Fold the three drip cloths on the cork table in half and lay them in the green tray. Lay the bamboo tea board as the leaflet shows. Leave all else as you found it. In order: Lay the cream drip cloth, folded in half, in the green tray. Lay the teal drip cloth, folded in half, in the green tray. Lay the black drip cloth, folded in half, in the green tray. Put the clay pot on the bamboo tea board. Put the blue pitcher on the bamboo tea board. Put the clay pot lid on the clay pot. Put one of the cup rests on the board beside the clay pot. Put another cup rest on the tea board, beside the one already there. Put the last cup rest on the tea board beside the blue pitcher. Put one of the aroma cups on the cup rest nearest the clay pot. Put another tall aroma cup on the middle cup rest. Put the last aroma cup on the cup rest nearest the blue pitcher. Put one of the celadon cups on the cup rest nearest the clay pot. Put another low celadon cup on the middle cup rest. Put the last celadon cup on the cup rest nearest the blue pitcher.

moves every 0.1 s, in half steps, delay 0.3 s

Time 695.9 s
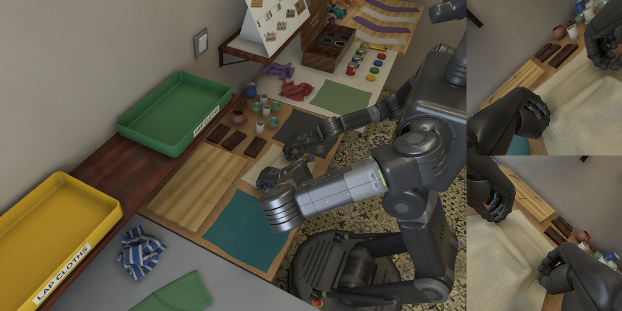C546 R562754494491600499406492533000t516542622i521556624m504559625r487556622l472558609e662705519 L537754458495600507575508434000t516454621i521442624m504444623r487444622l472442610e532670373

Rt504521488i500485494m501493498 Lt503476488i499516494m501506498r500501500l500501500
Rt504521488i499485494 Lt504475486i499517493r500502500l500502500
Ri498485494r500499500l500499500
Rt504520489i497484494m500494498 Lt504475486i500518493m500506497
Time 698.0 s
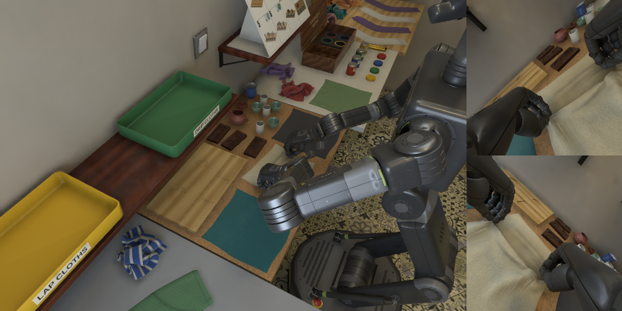C546 R562749495492600499406492533000t513550620i517556625m504553624r487551622l472552609e661704521 L537749458496600507575508434000t515452621i524446624m503446624r487448622l473446609e531668372

R500484500t505519489i503483493m501494497 L501484498m501509496
R500488500t504511494i503487496m500496499 L501488498
R500492500t502503498i503492498m500499500 L501490498
R500494500t501494501i501498500m500501501
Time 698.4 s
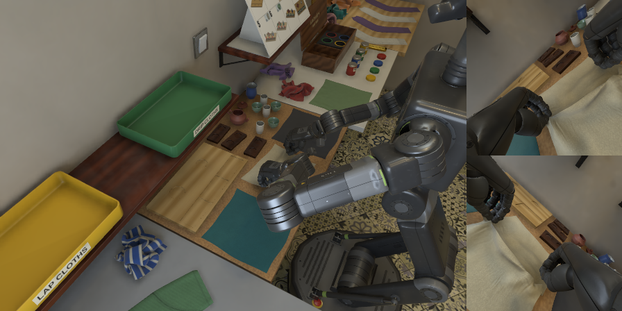C546 R562746495492600499406492533000t514550620i517556625m504553624r487551622l472553609e661703521 L537745458496600507575508434000t515451621i524446624m504445624r487449622l473447609e530666371

Rt500492502i501500500m500502501
hold
hold
Rt500493502i499499501m500498500
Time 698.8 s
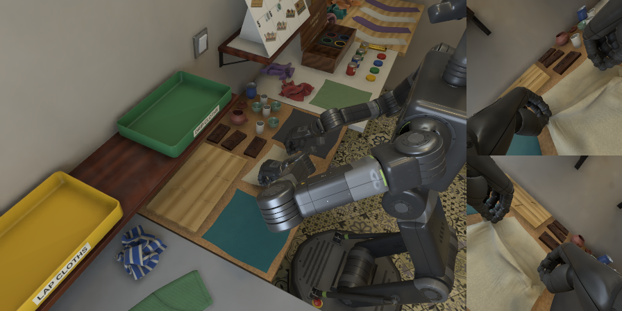C546 R562744495492600499406492533000t515547620i522555626m504553625r487551622l472553609e660703522 L537744458496600507575508434000t515451621i524446624m504445624r487449622l473447609e530665371

Rt500495502i499502501m500502500r500505500l500505500
Ri499501500
Rt500497501i500503499m500505500r500507500l500506500
L499500502
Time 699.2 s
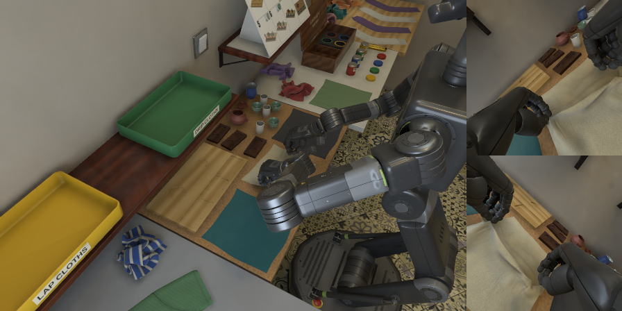C546 R562744495492600499406492533000t514539623i522556626m504553625r487551622l472553609e660703522 L537744458496600507575508434000t515451621i524446624m504445624r487449622l473447609e530665371

Rt500496500i500504500m500504500r500505500l501505500
R500500500500500497500t501497500 L499500502498500499500
Rt501496500i500504500m500504500r500505500l500505500
Rl500503500 L499500502e497494508
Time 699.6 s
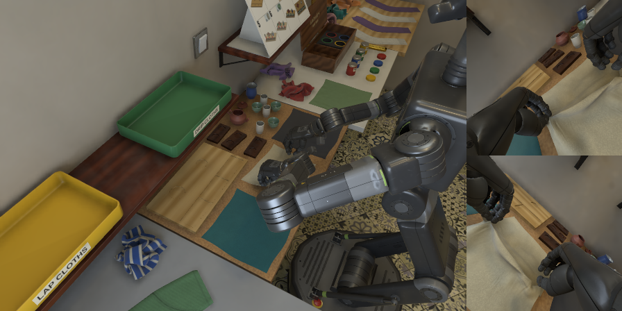C546 R562744495492600499406492533007t514536624i521558625m504558625r487558622l472560609e660703522 L537744458496600507575508434000t515451621i524446624m504445624r487449622l473447609e530665371

Rt500496500i500504499m500505500r500505500l500504500 L500502500
R503500500500498500500i500503500l500503500 L500502500498498499500
Rt500495500i500505500m500505500r500504500l500505500 L500504500
R501500498500500497500r500503500 L499504502
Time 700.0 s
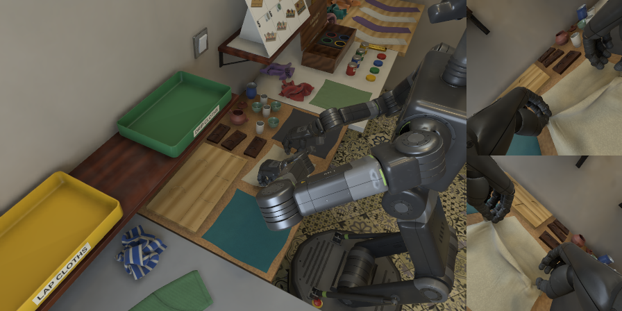C546 R562745495493600499406494533015t515531624i521562625m504562625r487563622l472565609e660703522 L537745458496600506575507434000t515451621i524446624m504445624r487449622l473447609e530665372

R500500500t500495500i500505500m500505500r500504500l500505500 L499504502
Rr500503500l500503500 L500504500500500497500
R500500500t500495500i500505500m500504500r500505500l500504500 L500504500
R500502500498498499500i500503500l500503500 L500504500
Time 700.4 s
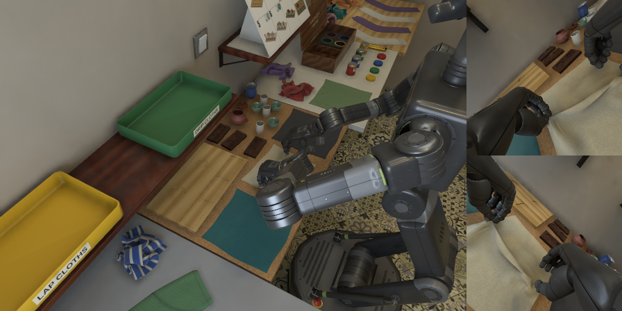C546 R562745495494600499406495533025t515527624i521567625m504567625r487568622l472570609e660703522 L536746458497600505576506435000t515451621i524446624m504445624r487449622l473447609e530665373

Rt500495500i500504500m500504500r500505500l500505500 L500506500
R502502501 L500506500498500499500
R501502498501500498500t500495500i500505500m500505500r500504500l500505500 L500508500
Rl500503500 L500506500
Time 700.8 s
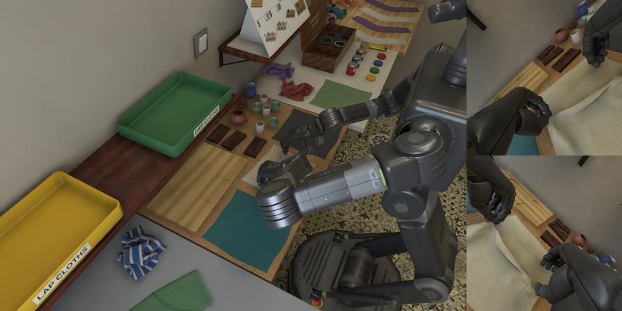C546 R562745495495600498405496532035t515522624i521572625m504572625r487573622l472575609e659703522 L536747458498600505576505435000t515451621i524446624m504445624r487449622l473447609e530665373

R500502500t500495500i500505500m500505500r500504500l500504500 L503508500
R500502500 L502508501
R500506500498500499500t500497500i500503500m500503500r500504500l500503500 L502510501498500499500
R501510498 L500512500
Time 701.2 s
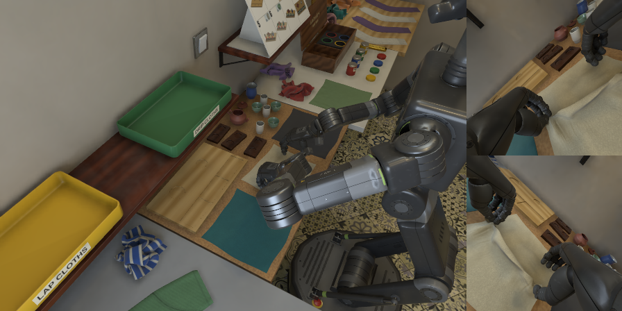C546 R562746495496600499405496532045t515517624i521577625m504577625r487577622l472580609e659703522 L536748458499600504576504435000t515451621i524446624m504445624r487449622l473447609e530666373

R502520501 L501514498
R503530500501498498500 L501516498
R501534498 L500514500
R501530498 L498512499
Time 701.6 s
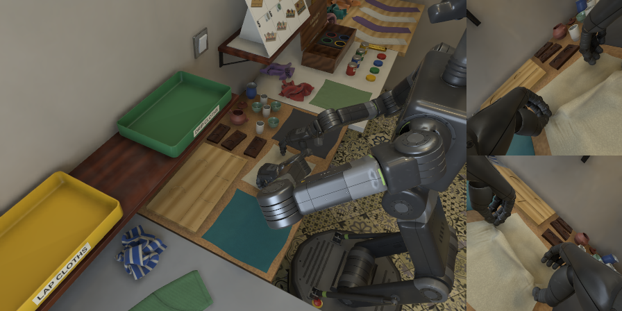C546 R562748495496600498405497532052t515514624i521580625m504580625r487581622l472583609e659703522 L536751458499600504576503435000t515451621i524446624m504445624r487449622l473447609e531667374

R500518500 L501508498
R501508498
Rt501500501
R503508500
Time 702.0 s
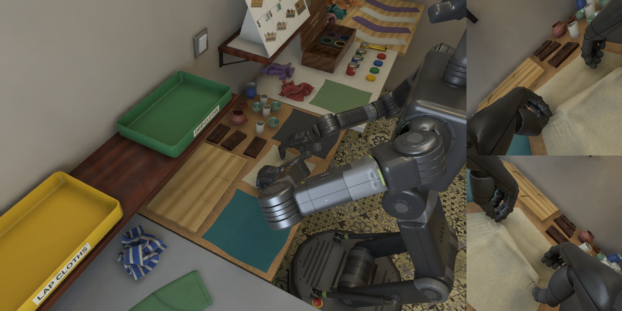C546 R562753495497600498405497531052t514513624i521581625m504580625r487581622l472583609e659704520 L536753459499600504576503435000t515451621i524446624m504445625r487449622l473447609e531669374

hold
Rt502497501i500502500m500503500r500502500l500503500
Lt503484491i496511495m500507497r500499500l500499500
Rt502496500 Lt501499500i497504499m500502500r500496500l500496500
Rt502496500 Lt500510503i498498501m500499501r500494500l500495500
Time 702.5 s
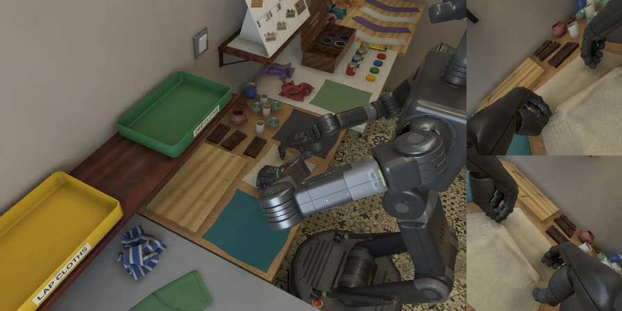C546 R562753495497600498405498531052t514513624i521581625m504581625r487582622l472583609e659704520 L536753459499600504576503435000t515451621i524446624m504445625r487449622l473447609e531669374

Rt502494500i500503500m500502500r500502500l500501500 Lt501514504i498496501m500497501r500493500l500495500
Rt502493500l500502500 L500504497t502516503i498494501m500496500l500495500
Rt502492500r500502500 Lt501514502m500495500
Lt500510502i499496501
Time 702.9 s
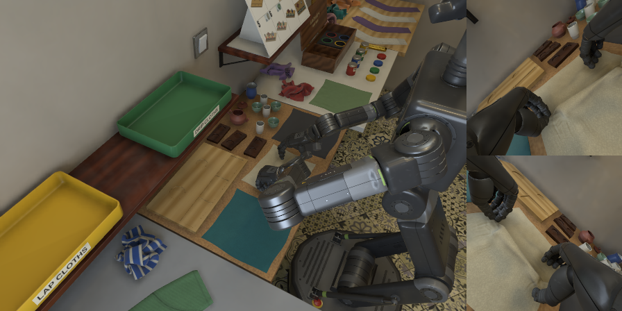C546 R562753495497600498405498531055t514512624i521582625m504583625r487583622l472586609e659704520 L536753459499600504576503435000t514455622i522445625m504444625r487444622l473443609e531669374

Rt503490500i500501500m500502500r500502500l501501500 Lt500511502i500495501m500494501r500497500l500497500
Rt503489500i500502500r500503500l501502500 Lt500510502i500495501
Rt503488500 Lt500510501i500496500m500499500
Rt502489499
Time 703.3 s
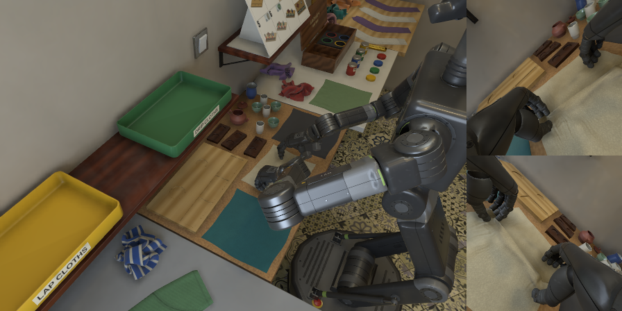C546 R561753495497600498405498531059t515511624i521585625m504585625r487585622l472588609e659704520 L536753459499600504576503435010t516465624i520441626m504440625r487441622l473439609e531669374

Rt501488499i500502500m501502500r500502500l500502499 Lt499511501i500496499m500499500r500498500l500497500
Rt501489499i500503500m501503500l499503499 Li501499500m500499500
Rt500490499i500504500m500504500r500503500l499504499 Lt499512501i501498500m500497500r500496500l500496500
Rt500491499m500504500r500503500l499505498 Lt499511501i501500500
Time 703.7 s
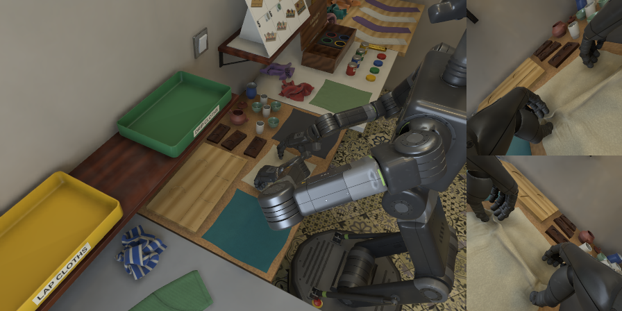C546 R561753495497600498405498531067t516505624i521587625m503587625r487588622l473589609e659704520 L536753459499600504576503435017t516469624i520436626m504438625r487438622l473436609e531669374

Lm500498500
Rm500503500
Rt499498500 Lt500504501r500501500l500501500
Rt499499500 Lt500495499i499503499m500502499r500506500l500506500
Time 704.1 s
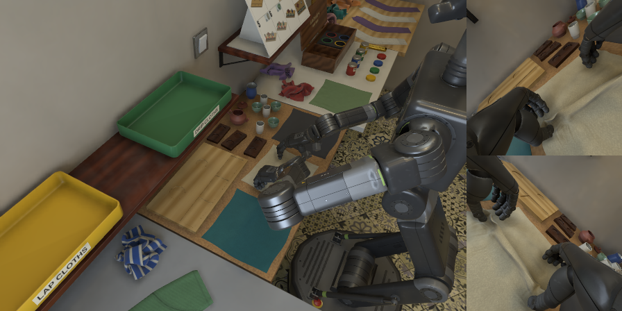C546 R561754495497600498405498531078t517497624i522591625m504590625r487591622l472592608e659704520 L536753459499600504576503435025t515474624i521434625m504435625r487434622l473432609e531669374

Rt499501500m500502501 Lt501489498i499506499m500503499
Rt499505501i499498500m500499500r500496500l500496502 Lt502484496i499507498m500504499
Rt499504501m500499500l500497501 Lt502488497i500504499r500501500l500501500
Ri500501500m500501500r500499500l500499500 Lt500499500i500498500m500499500r500497500l500496500
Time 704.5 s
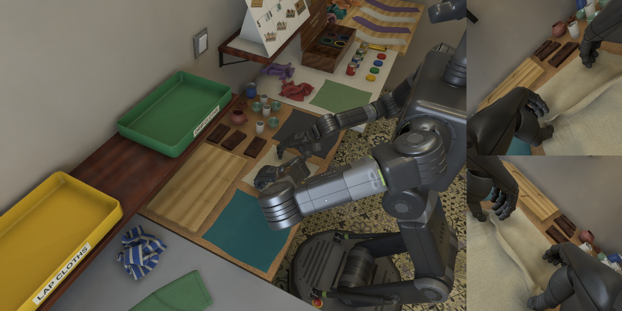C546 R562754495497600498405498531080t516496624i522591625m504592625r487592622l472593607e659704520 L536753458499600504576503435023t515474624i521436625m504435625r487437622l473435610e531669374

Rt499501500i500505500m500504500r500506500l500505498 Lt499512503i501491502m500493501r500491500l500492500
Rt499500500i500506500r500508500l500507497 Lt499515503i501489501m500492501r500491500l500492500
Rt499498500i500506500m500507500r500508500l500509496 L500502500t499513503i501489502m500491502r500493500l500493500
R503508500500500500500i500504500m500506500 Lt499514502i500490501m500492501r500495500l500494500
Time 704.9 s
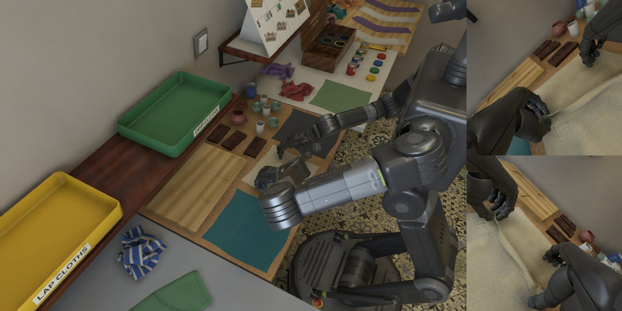C546 R562754495497600498405498531078t516498624i521590625m504592625r487589622l473589609e659704520 L536754458499600504576503435009t516463622i520440624m504438624r487438622l473436610e531669374

Rt499495500i500504500m500507500r500504500l499506497 L501504498500498497500t499514502i500495501m500493501r500496500
Rm500506500 Lt499516501m500493500r500496500l500496500
Rt499493499i500504500m500507500r500504500l499506497 Lt500516501i500499500r500497500l500497500
Rt499492498l499506497 Lt500517500i500498499m500495500r500497500l500496500
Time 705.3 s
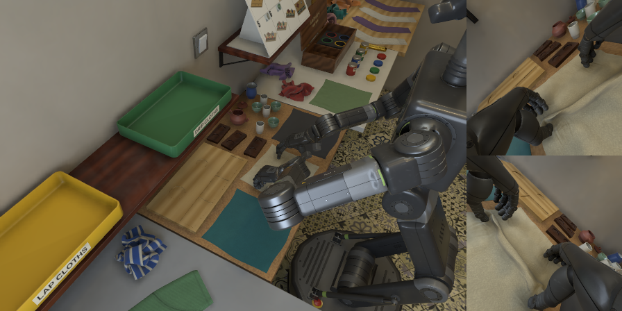C546 R561754495498600498405498531086t515497624i521598625m504598625r487598622l473595607e659704520 L536753459499600504576503435030t515472624i521427626m504428625r487428622l473426610e531669374

R507508500500500500500t499491497i500503499m501506500r500504500l499506497 Lt500516500i500497499r500496500l500496500
Rt500492497l499505497 Lt500515500i500497500m500499500l500496500
R506508499t500492497i500503499m501506500r500504499l499506497 Lt501513500i500495500m500498500r500496500l500496500
R503506500500500497500m500506500 Lr500497500
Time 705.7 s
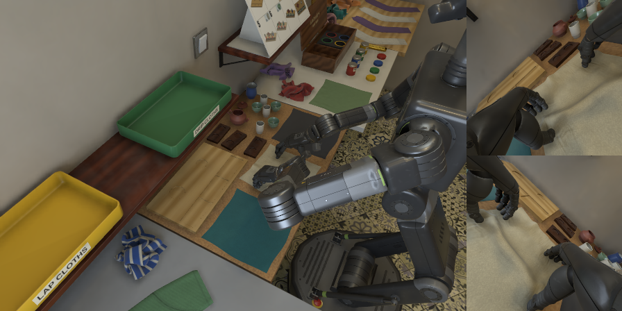C546 R561754495497600498405498531096t515492624i521603625m504604625r487603622l473598605e659704520 L536753459500600504576502435045t515483624i521425625m504422625r487424622l473422610e531669374

Rt500496498i500505498 Li500498500m500497500
Rt500500499 Lt501504500i500501500m500499500r500501500l500501500
Rt500503502m500502500 Lt501492500i500504500m500502500r500506500l500506500
Rt501504502i500503499 Lt501483499i499508499m500505499
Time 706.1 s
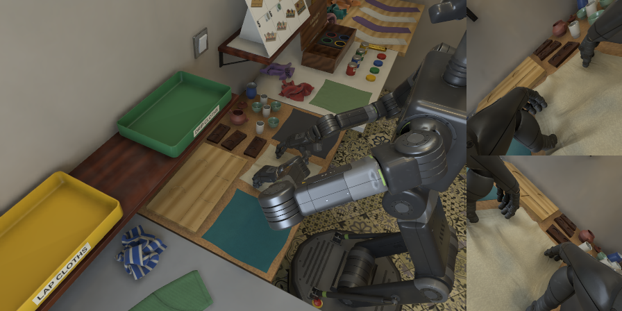C546 R562754495497600498405498531096t515484621i521604625m505608625r487607621l472604602e659704520 L536753459500600504576502435057t514492624i521420625m504420625r487420622l472418610e531669374

Rt501504502m499501500 Lt502476498i499511499m500507499
R500506500t500503501m499500500 Lt502481498i500507499r500503500l500503500
R500506500t500503501 Lt501490499i500504500m500505500r500505500l500505500
Rt500504502m500498501 Lt500498500i500502500m500505500r500507500l500507500
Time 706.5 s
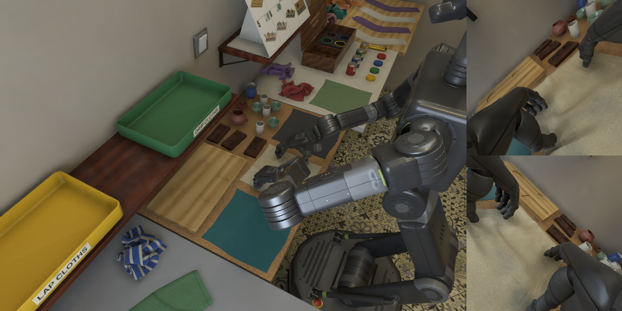C546 R562754494497600498405498531096t515485622i521603625m504610625r487607621l471605602e659704520 L537753458501600503576502435047t514486624i521426625m504423625r487425622l472423610e531669374

Rm500498501 Lt500503501i500501501m500504501r500506500l500506500
R502496501m500497501 L500496500r500505500l500505500e495492504
R502486501t500505501i500499500m500495500r501498500l500499501 L501486498t500503501
R502482501500500500500t500505502i500497501m500496501r501493500l501495503e498494509 L503482500t499504501i500498500m500499500r500499500l500499500
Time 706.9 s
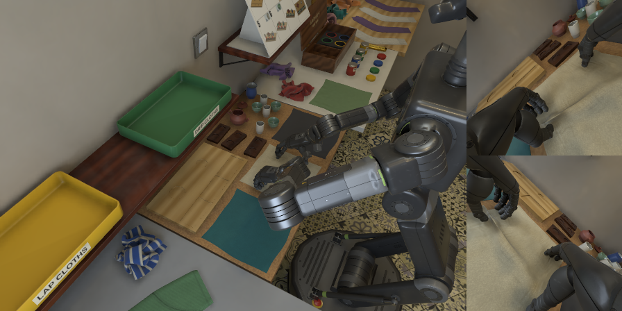C546 R562754494497600498405498531096t515486622i521605625m504609625r487607621l471605602e659704520 L536754458500600504576502435028t516473623i521432624m504429624r487431622l472429610e531669374

R500482500t500501500i501500500m500498500r500497500l500499501e500494507 L501482498t499508500i500492500m500494500r500491500l500491500
Rt500498500i500503499r500501500e499496504 L501490498t500511500i500488500m500490500r501489500l501487500
Rl500502499 Li500490500m500491500r500489500l501488499
Lr500492500l500492499
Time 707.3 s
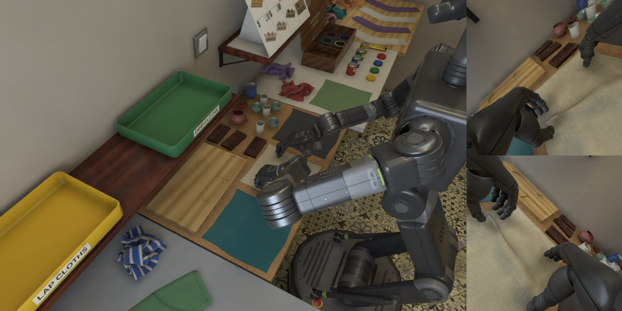C546 R562752494498600498405498531096t515491624i521601626m504605626r488603621l472602604e659704521 L536752458500600504576502435032t515477624i521431625m504429625r487433622l472431610e530667374

Rt500502501i500501500m500498500r500498500l500499500 Lt500500501i501500500m500499500r500497500l500498500
Rl500499501 Lt500502500i500498500m500498500r500496500l500497500
Lt500502500l500498500
R500496500
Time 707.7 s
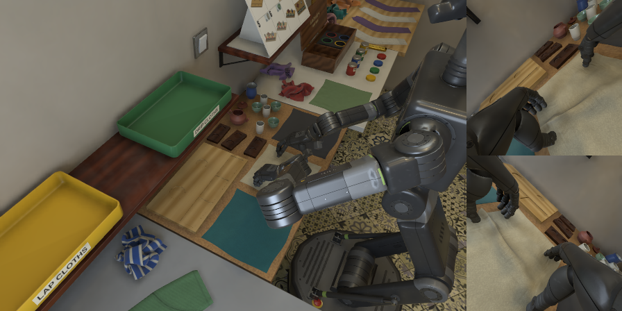C546 R562751494498600498405498531096t515489623i521602625m504605625r488605621l472603603e659704521 L536751458500600504576502435052t515487624i521420625m504420625r487420622l473417609e530667374

Rt500502500i500498500m500499500r500498500l500501499
Rt500503501l500498501 L503496500t500501500i500499500m500499500r500499500l500499500
Rt500510502i500495501m500497500r500496500l500497502 Lt500501500
Rt500503500i500497500m500497500l500500501 Lt500502500i500498500m500498500r500498500l500498500
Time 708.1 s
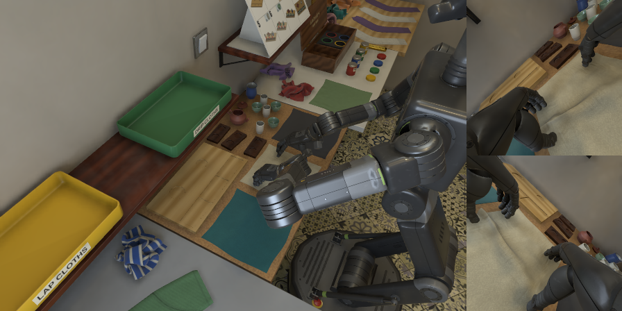C546 R562751495498600498405498531096t515492624i521603625m504603625r488603621l472602604e659704521 L536751458500600504576502435055t515488624i521418625m504418625r487418622l473415609e530667374

Rt500507501i500496501m500498500l500498501
Rt500495499i500501500l501500500
Rt500503500i500498500m500498500r500497500l500497501 Lt500501500i500499500
R503498500t500514501i500492501m500495500 Lt500502500i500499500m500498500r500498500l500499500
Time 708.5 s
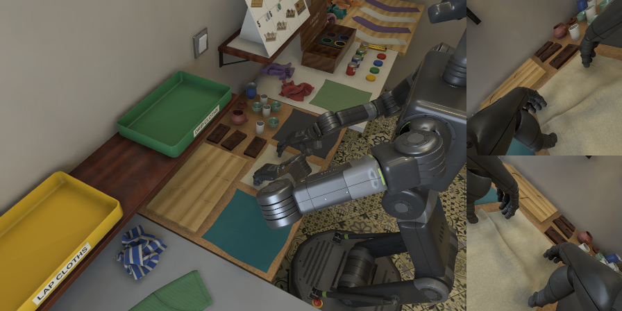C546 R562751495498600498405498531085t515499625i521598626m504600625r488599621l472600605e659703521 L537750458500600504576502435058t515490624i521417625m504417625r487416622l473414609e530666374

Rt500500499i500499499m500497500 Li500499500
Rt500504500i500498500m500497500
R500498500t500492498i500504499m500499500r500498500l500499501 Li500499500l500499500
Rt500498500i500501500 Lt500501500i500498500m500499500r500499500
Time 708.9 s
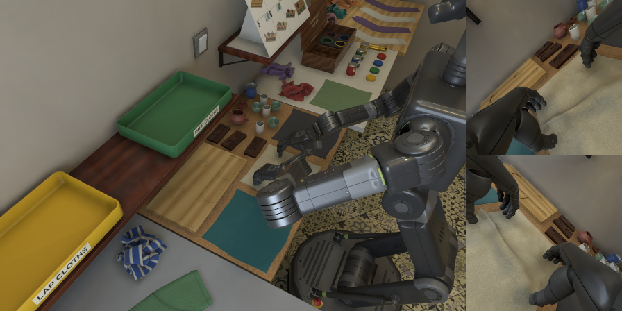C546 R562751494498600498405498531074t515506626i521593626m504597625r488596621l472596606e659703521 L537751458500600504576502435061t515491624i521416625m504415625r487415622l472412609e530666374

Rt500508500i500495500m500497500
Rt500499500i500498500m500498500l501500500 L501498498
Rt500507500i500497500m500498500l500499500
Rt500495499i500502500
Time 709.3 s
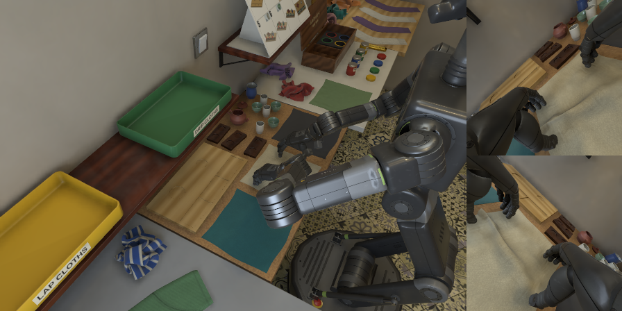C546 R562751495498600498405498531079t515501625i521595626m504595625r488594621l472596607e659703522 L537751458500600504576502435063t515492624i521414625m504414625r487413622l472411609e530666374

Rt500497499i500500499m500498500r500497500 Lt500501500i500499500m500499500r500499500l500499500
Rt500498500i501500500m500499500l500499501
Rt500507500i500496500m500498500r500496500l500497501
Rt500502500i500497500m500497500 Lt500502500i500499500m500499500r500499500l500499500
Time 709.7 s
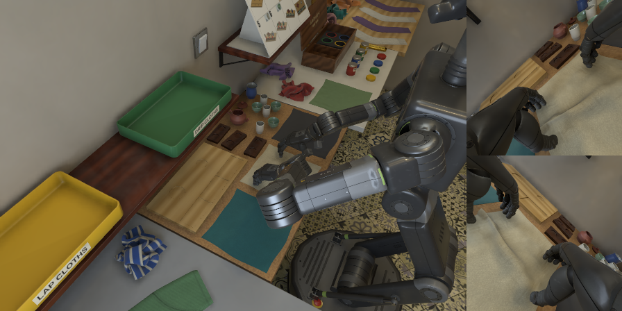C546 R562751494498600498405498531073t515504625i521592626m504593625r488594621l472594607e659703522 L537750458500600504576502435064t515492624i521413625m504414625r487413622l472411609e530666374

Rt500508500i500495500
Rt500497500i500500499
Rt500498500i500501500m500499500l500500501 Li500499500m500499500r500499500
Ri500501500l501498501
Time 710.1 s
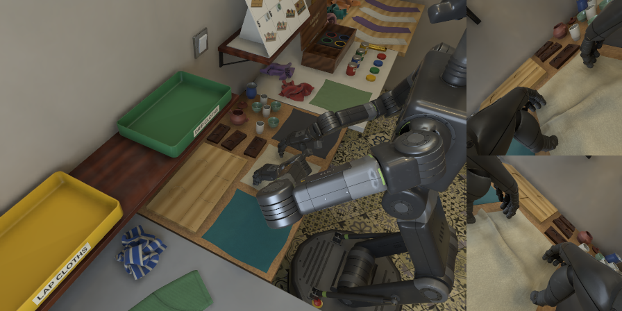C546 R562751494498600498405498531068t515506625i521589625m504590625r488590621l472591608e659703522 L537750458500600504576502435066t515494624i521412625m504413625r487412622l472410609e530666374

Rl501497501
Rl501500500
Rl500501500
hold
hold
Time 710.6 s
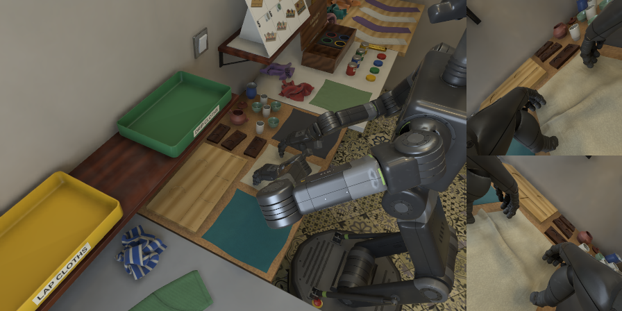C546 R562751494498600498405498531069t515505625i521589625m504589625r488590621l473591609e659703522 L537750458500600504576502435068t515495624i521411625m504412625r487411622l472410609e530666374

hold
hold
hold
R503496500
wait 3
R500502500 L502500501i500501500
R500504500 L500502500t500498500r500502500l500501500
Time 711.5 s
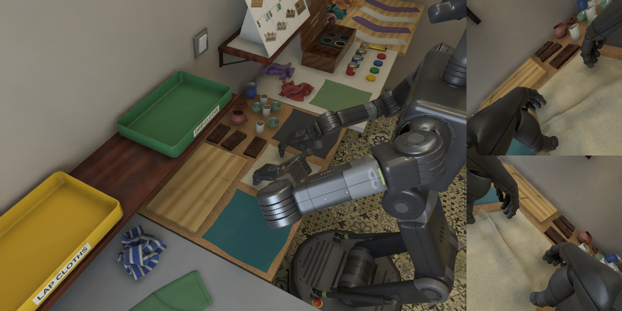C546 R562750494498600498405498531069t515505625i521589625m504589625r488590621l473591609e659703522 L537750458500600504576502435068t515495624i521411625m504412625r487411622l472410609e530666374

R501508498 L500506500t500494500i500503500m500501500
R501510498 L500510500t500497500m500502500
R501512498 L500512500t500495500i500503500r500502500l500499499
R500510500 L499510502t500490500i500506500m500504500r500503500l499499499
R500508500 L499508502t500499500i500501500m500500501l499499499
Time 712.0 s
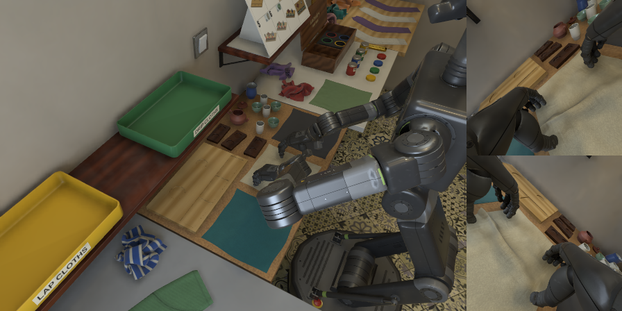C546 R562752494498600498405498531069t515505625i521589625m504589625r488590621l473591609e659704521 L537751458500600504576502435064t515491624i521413625m504412625r487413622l473414610e530667374

R500506500 L499508502i500501500m500503500l499499499
R503508500t500502500i500498500m500499500r500495500l500496501 L500508500t500504500i500499500m500502500l499497499
R503510500t501507500i500496500m500498500r500493500l500495501 L501510498t500504500
Rt501510500i500494500m500497500l500495500
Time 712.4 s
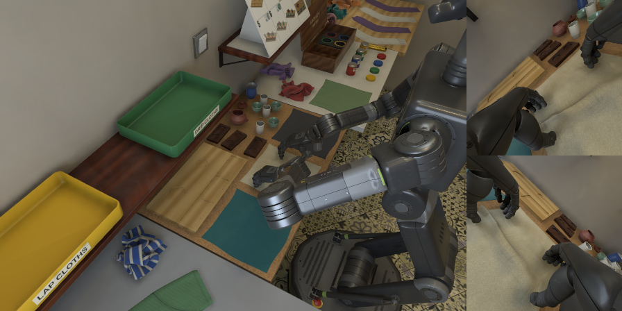C546 R562753494498600498405498531069t515504625i521589625m504589625r488590621l473591609e659704521 L536753458500600504576502436056t515487624i521417625m504414625r487415622l473417611e531668375

Rt501509500r500496500
Rt501507500i500498500m500497500l500498500 Lt501504501
Rt501505500m500497500r500497500l500498500
Rm500497500 Lt501505501
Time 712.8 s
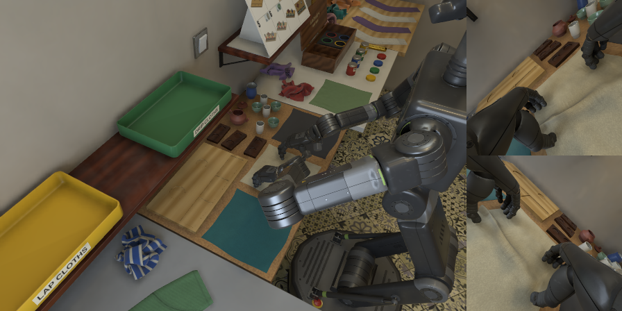C546 R562753494498600498405499531065t514506624i521584625m504588625r488583621l473585609e659704521 L536753459500600504576502435057t514488624i521417625m504416625r487416622l473417611e531668375

Rt501504500i500501500r500499500 Lt501501500i500501500m500502500r500502500l499498499
Rt501503500i500502500m500498500r500503501l500503500 Lt501497500i500502500m500501500r500505500l499497498
Rt501502500i500503500m500499500r500506500l500505500 Lt501492499i500504500m500502500r500506500l499502498
Ri500503500r500506500l500506500 Lt501488499i500506500m500503500r500505500l499503498
Rt501505500i500498500r500499500l500499500 Lt502483498i500508499m500505499r500504500
Rt501511500i500494500m500497500r500495500l500494500 Lt502486499l500502499
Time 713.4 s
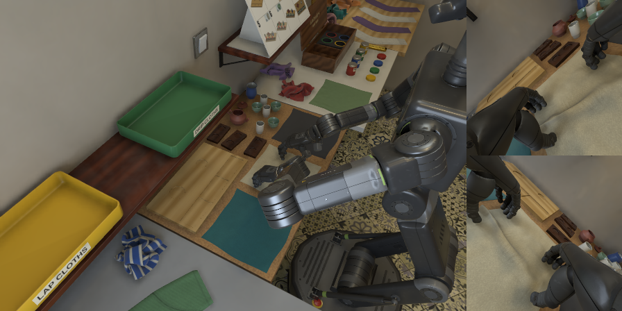C546 R562753494498600498405499531065t514505624i521584625m504587625r488581621l473583609e659704521 L536753459501600503576502435055t514488624i521418625m504418625r487418622l473418611e531668375

Rt501519500i500490500m500495500 Lt501491499i500503500m500504500r500504500l500503500
Rt502522499i500490500m500494500r500497500 Lt501496500m500503501r500505500l500504500
Rt502527497i500489499m500492500r500497500l500498500 Lt501497500r500503500
Rt502519498m500493500r500494500l500495500 Lt501501500i500498500m500501500r500499500l500499500
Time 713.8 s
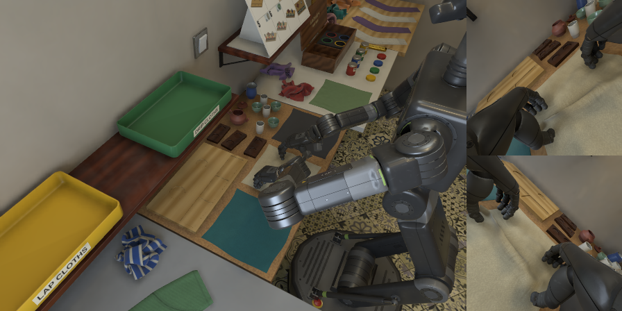C546 R563753494498600498405498531064t514506624i521583625m504587625r488583622l473584610e659704521 L537754458501600503576502435041t515480623i521426624m504421624r487423622l472422609e531668375

R498510503500502503500t501510498i500495499m500493499r500492500l500492500 Lt500504500i500496500m500499500r500495500l500495500
Rt500500501i500497500m500493500r500491500l500491500 Lt500505500i500496500m500498500r500494500l500494500
Rt499496501i500499500r500493500 Lt500505501
Rt499495502i500501501l500496500 Lm500497501
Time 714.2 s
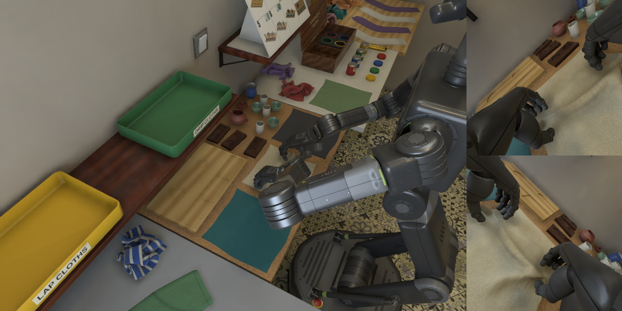C546 R562754494497600498405498531031t516529622i521570625m504580625r488578622l473580609e659704521 L537753458500600504576502435040t515480624i521426625m504423625r487427622l472425609e531668375

Rt499494501m500498500r500499500l500499500 Lt500503502i500501501m500499501r500501500l500501500
Rt499490502i500506501m500502501r499505500l500505500
Rt499485501i500510500m500505500r499510500l500510500 Lt501503501i500501500
Rt499484502i500511500m500506501r500511500l500511500
